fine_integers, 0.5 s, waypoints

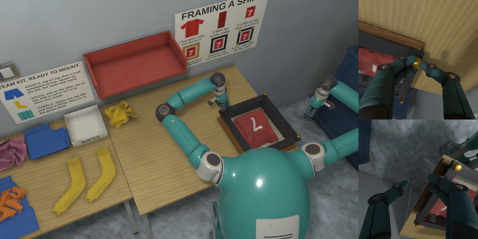R 385 -345 160, -1 1 -100, -69 72 1, 39, tips 0 -29 145, 12 27 146, -12 27 147. L 508 91 118, 4 -20 -98, 84 54 -8, 7, tips 0 12 143, 12 -11 145, -12 -13 146. Base. Camera -543 450 1491, 58 -7 -81, -11 -99 1
38522,-34528,16022,11718,-29133,-204,3889,0,-2866,14540,1152,2724,14649,-1152,2742,14681,50804,9148,11774,14314,26333,-2405,730,0,1204,14342,1151,-1139,14491,-1152,-1333,14551,0,0,0

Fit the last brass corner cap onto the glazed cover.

38528,-34469,15961,11720,-29133,-203,3859,0,-2880,14539,1152,2658,14642,-1152,2760,14678,50773,9135,11189,14303,26324,-2398,0,0,-95,13743,1151,-403,14126,-1152,-56,14055,-43,-23,1
